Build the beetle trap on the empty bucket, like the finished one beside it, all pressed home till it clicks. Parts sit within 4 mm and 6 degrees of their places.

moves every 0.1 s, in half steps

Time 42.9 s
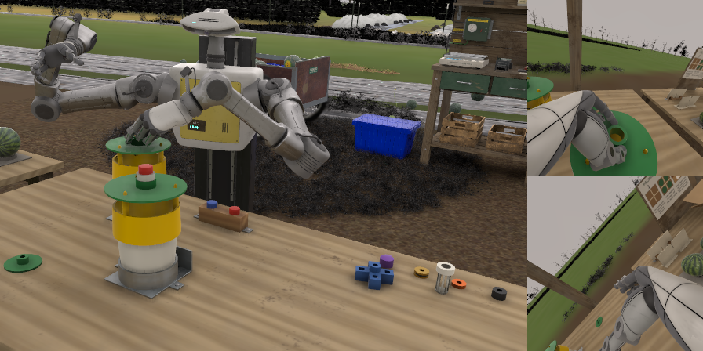C519 R352550631547525415412521457104t509490633i525612635m507613635r489613631e307598717 L426583562442571540556500583025t514476633i518419636m507452568r489453560e535600596

Lt500503500i500499500
hold
L509490497t498508501i499496500m500501505r500502505
L520478489t498512502i499494500m500502508r500503507
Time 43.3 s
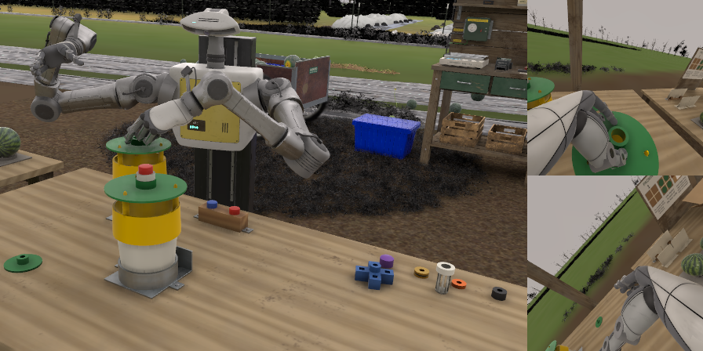C519 R352550631547525415412521457104t509490633i525612635m507613635r489613631e307598717 L427582561442571540556500583032t513483633i518415636m507453571r489455563e535599596

L542466481500496500500t499509501m500502508r500503507
L565462474500492500500t499503500i499497500m500500506r500501505
L588466468500486500500t500499500m500499504r500500504
L603480467501484502500
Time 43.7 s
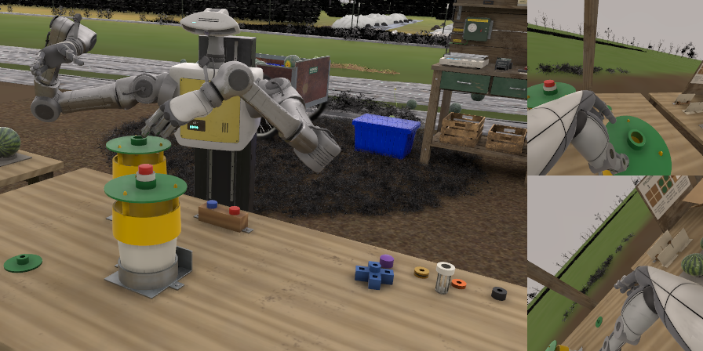C519 R352550631547525415412521457104t509490633i525612635m507613635r489613631e307598717 L441576555439571536550500587039t512488634i516411636m507453579r489456570e543595597

L612490468499480503500m500500502
L612498470498480501500
L612500470500478500500
L610504471500478500500
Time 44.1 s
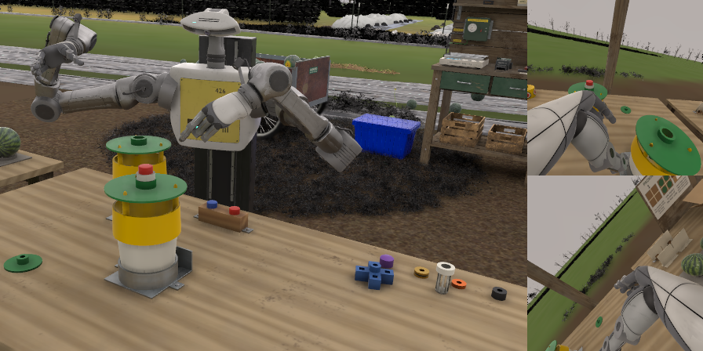C519 R352550631547525415412521457104t509490633i525612635m507613635r489613631e307599717 L464575547433570525536501593039t512487634i516411636m507453580r489456571e558596603

L611506473500476500500
L611506473500474500500
L612508470500474500500
L610510471500474500500
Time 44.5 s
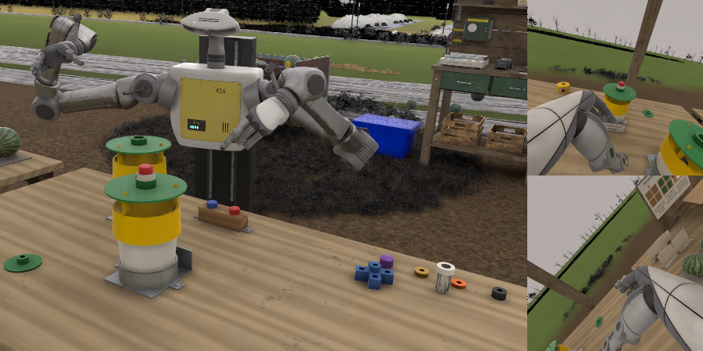C519 R352550631547525415412521457104t509490633i525612635m507613635r489613631e307599717 L487577540430570513518501598039t512487634i516411636m507453580r489456571e572597612

L609512473500474500500
L609514473500474500500
L609514471500474500500
L609516471500472500500
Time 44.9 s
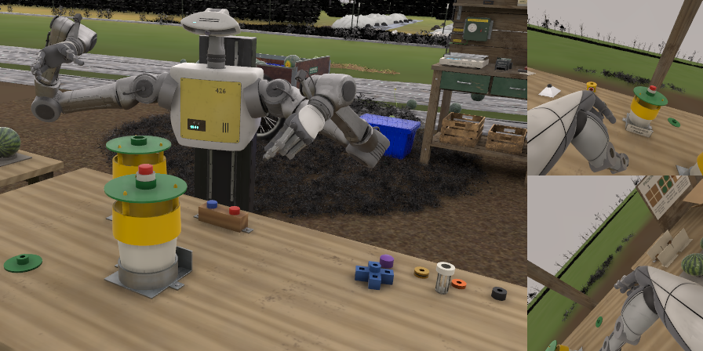C519 R352550631547525415412521457104t509490633i525612635m507613635r489613631e307599717 L510580534428569499499500600039t512487634i516411636m507453580r489456571e583598621

L607516474500472500500
L607518474500472500500
L607518472498472501500e531498536
L607522472498472501500
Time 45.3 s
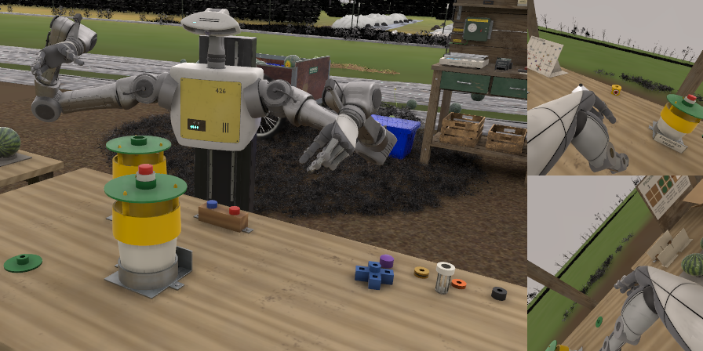C519 R352550631547525415412521457104t509490633i525612635m507613635r489613631e307599717 L532584527429569484479501598039t512487634i516411636m507453580r489456571e590598629

L607522472500472500500
L607524472500470500500
L605524473500470500500
L603526473500472500500
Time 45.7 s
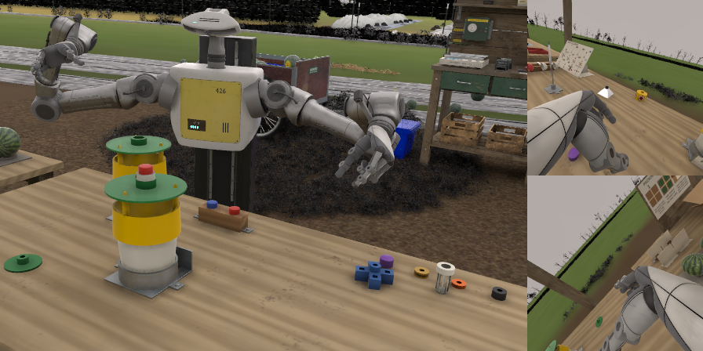C519 R352550631547525415412521457104t509490633i525612635m507613635r489613631e307599717 L555589520433569471460500592039t512487634i516411636m507453580r489456571e594599635

L602526471500474500500
L602528471498474501500
L602530470498474501500
L602530470500474500500
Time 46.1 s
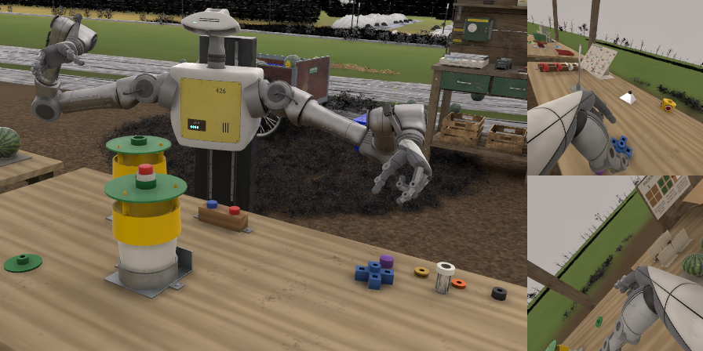C519 R352550631547525415412521457104t509490633i525612635m507613635r489613631e307599717 L577596513439568459444500583039t512487634i516411636m507453580r489456571e595600637

L600532470500474500500
L599534468499474498500
L597538467499476498500
L596540465498478501500
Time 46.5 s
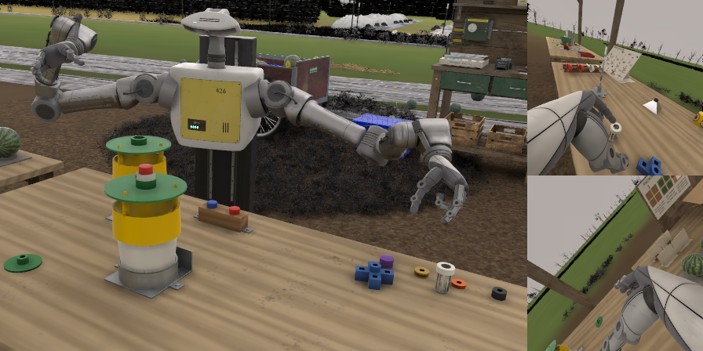C519 R352550631547525415412521457104t509490633i525612635m507613635r489613631e307599717 L598603506447568450431500572039t512487634i516411636m507453580r489456571e593600634

L586542466498480501500
L574542468499482498500
L550536472499486498500
L526528478500490500500
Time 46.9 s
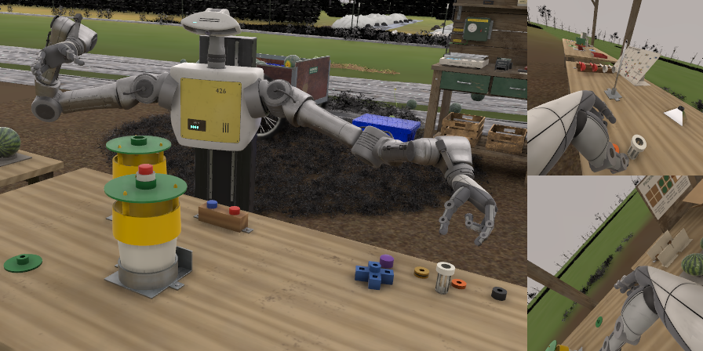C519 R352550631547525415412521457104t509490633i525612635m507613635r489613631e307599717 L613612499452568444424500565039t512487634i516411636m507453580r489456571e588599627

L508516487500494500500
L501504496499496498500
hold
hold
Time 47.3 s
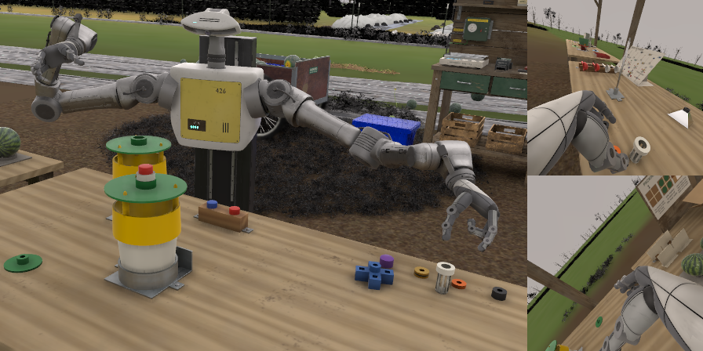C519 R352550631547525415412521457104t509490633i525612635m507613635r489613631e307599717 L613613498454568443422500563039t512487634i516411636m507453580r489456571e586600625

hold
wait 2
L497498503
L494496502
hold
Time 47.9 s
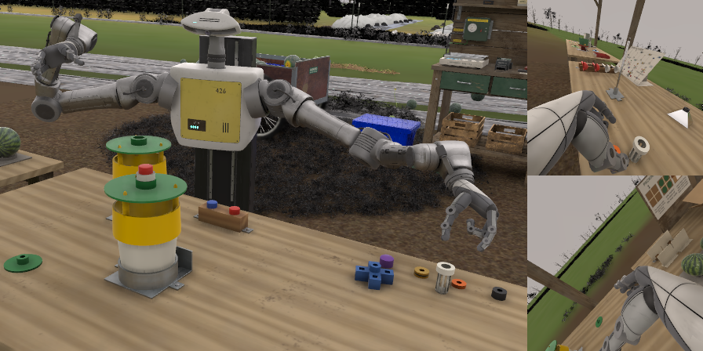C519 R352550631547525415412521457104t509490633i525612635m507613635r489613631e307599717 L613613498454568443422500563039t512487634i516411636m507453580r489456571e586600625

hold
hold
L489502493i500502500
L478508480t501498500i500505500
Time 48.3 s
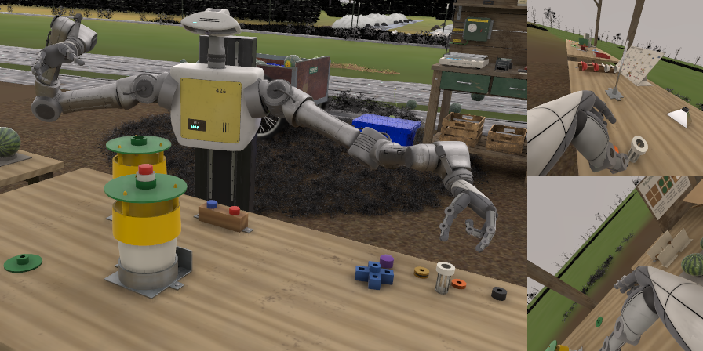C519 R352550631547525415412521457104t509490633i525612635m507613635r489613631e307599717 L611614497454568443422500563038t512487634i516412636m507453580r489456571e585600624

L465520465
L455526456
L459532459t500498500
L467528467
